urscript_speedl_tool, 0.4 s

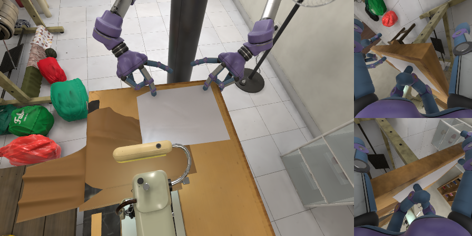R -59 610 455, 58 67 -46, 53 -74 -41, 136, tips 0 -140 162, 140 0 161, -1 15 181, 26 0 114. L 187 610 496, -64 67 -38, 57 75 34, 127, tips 0 132 168, 140 0 160, -1 -15 180, 26 0 113. Camera 1374, 7 87 48, 100 -8 0

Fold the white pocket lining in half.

speedl(in_tool([0.056, -0.044, -0.048, 0.00, 0.00, 0.00]), a=5) # right
rq_move(102) # right
set_thumb([0.000, 0.000, 0.000]) # right
set_index([0.000, 0.000, 0.000]) # right
set_middle([0.006, -0.016, -0.010]) # right
set_ring([0.000, 0.000, 0.000]) # right
speedl(in_tool([0.080, 0.020, -0.021, 0.00, 0.00, 0.00]), a=5) # left
rq_move(91) # left
set_thumb([0.000, 0.000, 0.000]) # left
set_index([0.000, 0.000, 0.000]) # left
set_middle([0.000, 0.000, 0.000]) # left
set_ring([0.000, 0.000, 0.000]) # left
